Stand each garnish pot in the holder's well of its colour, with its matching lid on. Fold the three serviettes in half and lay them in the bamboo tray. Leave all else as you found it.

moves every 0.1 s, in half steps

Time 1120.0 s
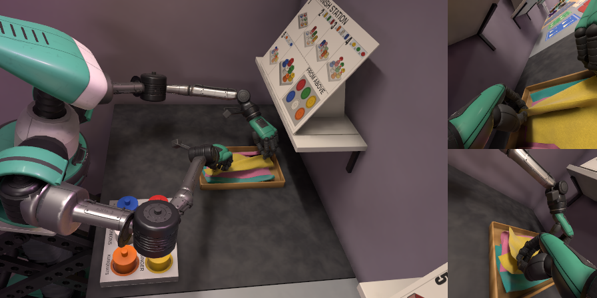C539 R512714484509598517543481588000t516547621i522557625m504558624r487555622l473556609e478659373 L555713502518596479439528574000t514455622i521444626m504444624r487448622l473446609e451673540

hold
hold
hold
hold
R498502503 L499500497e503494502
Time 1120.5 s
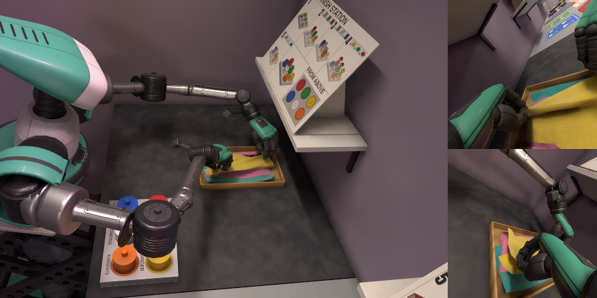C539 R512714484509598517543481588000t516547621i522557625m504558624r487555622l473556609e478659373 L555713502518596479439528574000t514455622i521444626m504444624r487448622l473446609e451673540

R497504510503500499500 L500504493501500503500
R496506514504500498500 L501506491
R497506517507500497500 L500506488502500501500
R497508517507500497500 L500508488
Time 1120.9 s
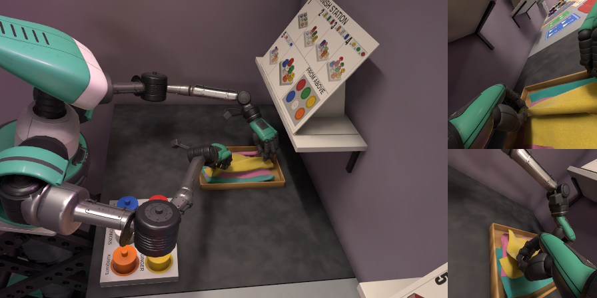C539 R512716487510598520543478588000t516547621i522557625m504558624r487554622l473556609e478661374 L555715501517596479439527574000t514455622i521444626m504444624r487448622l473446609e451673540

R497508517507500497500 L500508488
R496506514 L501506491
R497504510503500499500 L500504493502500501500
L500502496
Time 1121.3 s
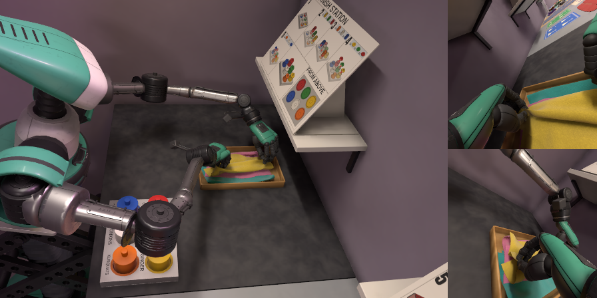C539 R511717490511597523543475587000t516547621i522557625m504558624r487554622l473556609e478663376 L555716499517597480438526574000t514455622i521444626m504444624r487448622l473446609e452673539

hold
R500500500
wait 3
Rt501509496i498492497m500498499r500501500l499501500
Rt500498500i499498499m500502500r500505500l499505500
Rt499486503i499506500m500506501r500509500l500507500
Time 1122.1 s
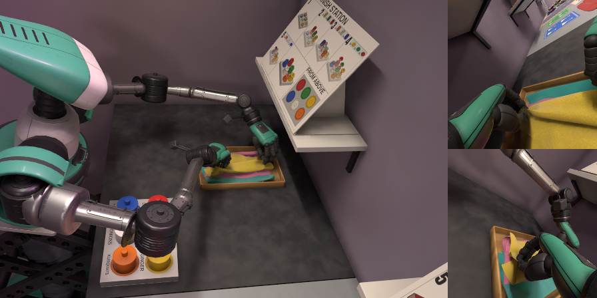C539 R511717490511597523543474587000t515546621i521557625m504558624r487556622l472557609e478664376 L556716499517597480438526575000t514455622i521444626m504444624r487448622l473446609e452673539

Rt500482503i500508500m500508501r500509500l501508500
Rt500483503i500508501r500507500l500508500
Rt500492501l500505500
Ri500501500
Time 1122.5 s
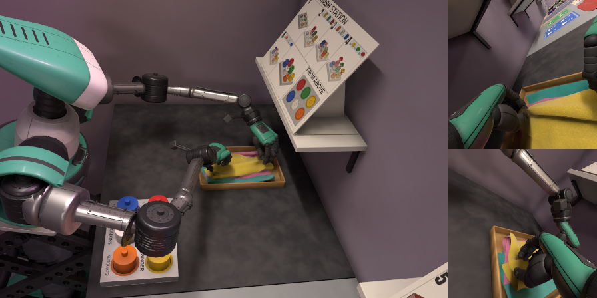C539 R511717490511597523543474587022t515528624i521565626m504566625r487565622l472567609e478664376 L556716499517597480438526575000t514455622i521444626m504444624r487448622l473446609e452673539

hold
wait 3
R501494503t500497500i500503500m500503500r500503500l500503500
R501490505497500501500i500504500r500504500l500504500 L498500499500502500500
R505488508496498502500t500494500i500507500m500506500r500507500l500507500
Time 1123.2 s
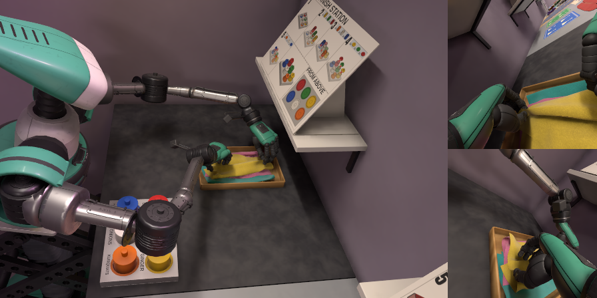C539 R512716491511597522543475587026t515526624i521567625m504568625r487568622l472570609e479663377 L555716499517597480439526575000t514455622i521444626m504444624r487448622l473446609e452673539

R507490511495496501500t500497500i500503500m500502500r500503500l500503500e504478521 L500498500500504500500
R509492512495496501500t500494500i500506500m500506500r500506500l500506500 L500498500502504501500
R512494512495498501500t500497500i500502500m500503500r500502500l500502500 L499498502502504501500
R514500511493498503500t500494500i500505500m500506500r500505500l500505500 L499500502
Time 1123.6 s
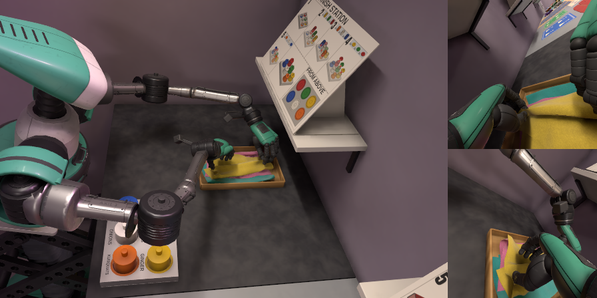C539 R513715493509598519541479589038t515521624i521574625m504574625r487574622l472576609e479659381 L555716499516597480441525577000t514455622i521444626m504444624r487448622l473446609e453673538

R516500512t500497500i500502500m500502500r500502500l500502500 L500498500502504501500
R514500511496500502500t500497500i500503500m500503500r500503500l500503500
R510500506t500498500
L500500500
